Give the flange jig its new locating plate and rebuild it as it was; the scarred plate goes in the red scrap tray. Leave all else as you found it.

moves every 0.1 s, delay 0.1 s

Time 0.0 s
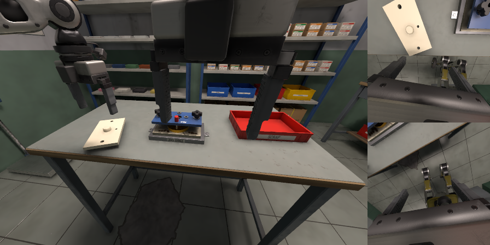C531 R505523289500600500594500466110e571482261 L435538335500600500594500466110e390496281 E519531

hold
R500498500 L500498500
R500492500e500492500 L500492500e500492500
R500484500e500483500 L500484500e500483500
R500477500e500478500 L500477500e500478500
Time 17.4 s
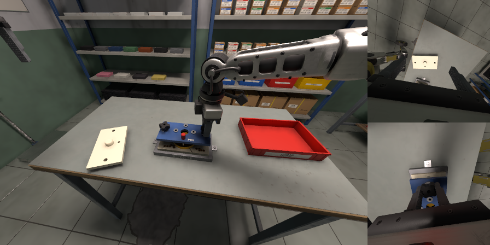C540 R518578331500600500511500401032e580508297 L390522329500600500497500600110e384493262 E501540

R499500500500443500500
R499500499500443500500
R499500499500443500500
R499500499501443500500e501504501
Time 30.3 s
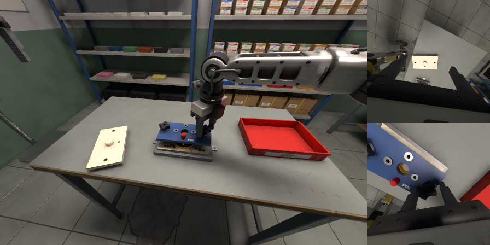C540 R517577331500600500578500563053e582517299 L390522329500600500497500600110e385493262 E501540

R500500501500505500500
R500500500500524500500
R500500500500545500500e498493499
R500500500500555500500
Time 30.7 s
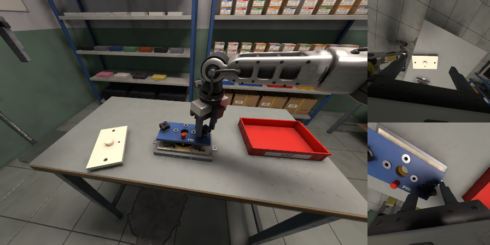C540 R517577331500600500591500541053e582515298 L390522329500600500497500600110e385493262 E501540

R500500500500557500500
R500500500500556500500e498492499
R500500500500556500500
R500499500500557501500
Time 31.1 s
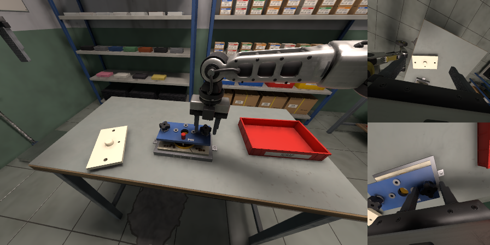C540 R518577331501600500595500469053e581513298 L390522329500600500497500600110e385493262 E501540

R500500500500557501500
R500500500500556500500e497491498
R500500500500556500500
R500499500500557500500
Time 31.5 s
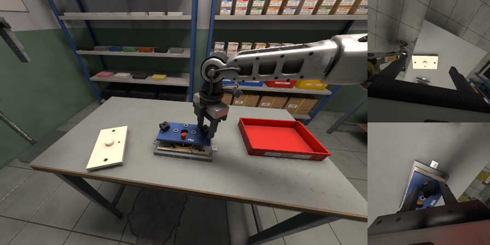C540 R517577331500600500538500408053e580510297 L390522329500600500497500600110e384493262 E501540

R500500500500557500500e498490497
R500500500500557500500
R500500500500556500500
R500500500500556500500
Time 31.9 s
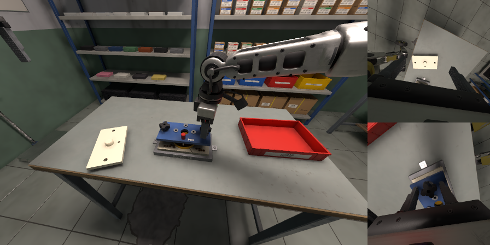C540 R518577331500600500446500416053e578505296 L390522329500600500497500600110e385493262 E501540

R500500500500557500500e495488497
R500500500500557500500
R500500500500556500500
R500500500500556500500
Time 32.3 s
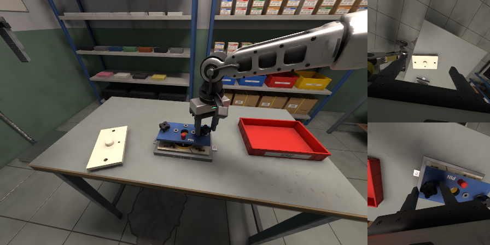C540 R518577331500600500403500476053e577502296 L390522329500600500497500600110e385493262 E501540

R500500500500557500500e492486495
R500500500500557500500
R500500500500552500460
R500500500500532500460
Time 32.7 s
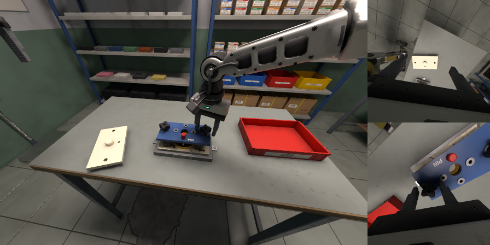C540 R518577331500600500418500557053e574496294 L390522329500600500497500600110e385493262 E501540

R500500500500512500466
hold
R500500500500496500500
R500500500500476500500
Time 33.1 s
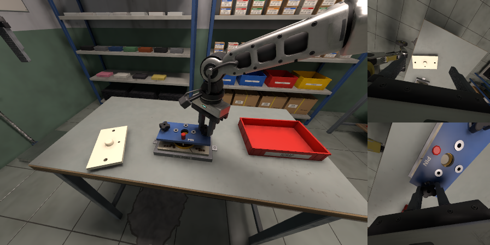C540 R518577331500600500438500579032e572494293 L390522329500600500497500600110e385493262 E501540

R500500500500454500500
R500500500500445500500
R500500500500444500500
R500500500500443500500e505509503
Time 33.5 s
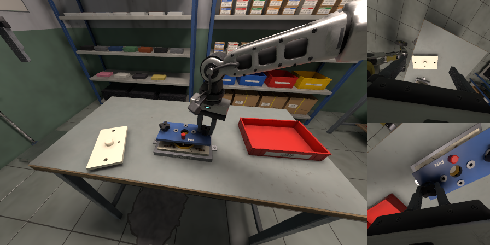C540 R518577331500600500406500533032e575499295 L390522329500600500497500600110e385493262 E501540

R500500500500443500500
R500500500500444500500
R500500500500444500500
R500500500500443500500
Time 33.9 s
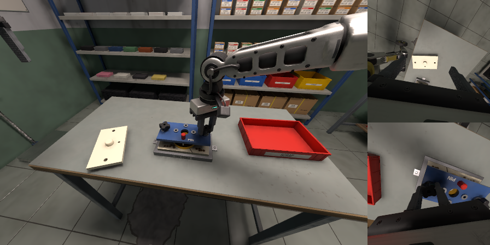C540 R518577331500600500413500451032e578503296 L390522329500600500497500600110e384493262 E501540

R500500500500443500500e503508502
R500500500500443500500
R500500500500443500500
R500500500500444500500
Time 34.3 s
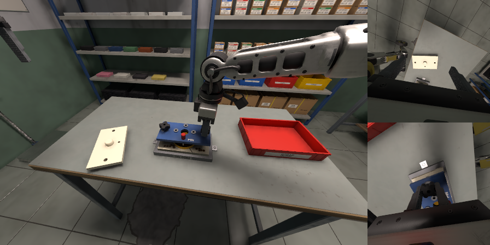C540 R518577331500600500481500402032e579507297 L390522329500600500497500600110e385493262 E501540

R500500500500444500500e502506501
R500500500500443500500
R500500500500443500500
R500500500500443500500
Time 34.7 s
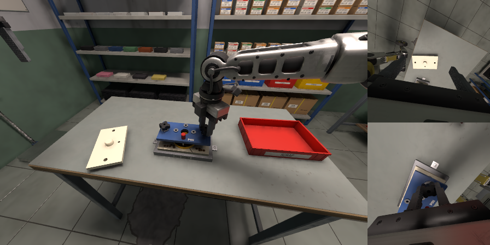C540 R518577331500600500561500421032e580511298 L390522329500600500497500600110e385493262 E501540

R500500500500443500500e501505501
R500500500500443500500
R500500500500444500500
R500500500500444500500
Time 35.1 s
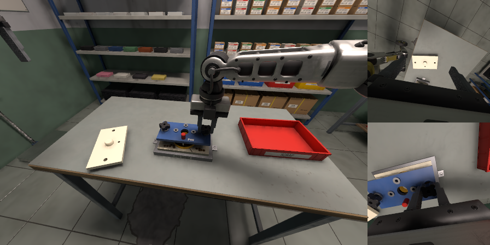C540 R518577331500600500600500495032e581514298 L390522329500600500497500600110e385493263 E501540

R500500500500447500500
R500500500500467500500e501501500
R500500500500488500500
hold
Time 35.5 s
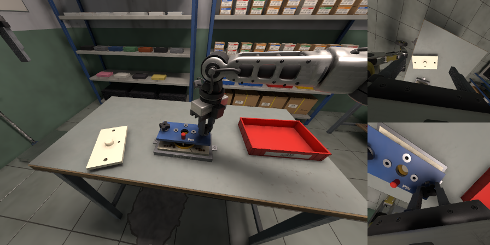C540 R518577331500600500580500561032e582516299 L390522329500600500497500600110e385493262 E501540

hold
R500500500500500500520
hold
hold
